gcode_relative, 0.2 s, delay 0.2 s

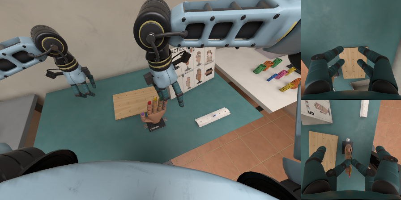R 354 -26 271, 5 -23 -97, -84 -53 9, 112, tips 19 -66 131, 19 66 131, -19 7 131, -19 -7 130. L 389 323 199, 0 0 -100, 95 31 0, 33, tips 19 24 131, 19 -25 131, -19 -24 131, -19 24 131. Base. Camera 123 9 566, 55 6 -83, 10 -99 0

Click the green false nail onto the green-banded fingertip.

T1 G91 G1 X-0.7 Y-1.1 Z0.5
T2 G91 G1 X0.0 Y0.0 Z0.0 A0.0 B0.0 C0.0 S32.6
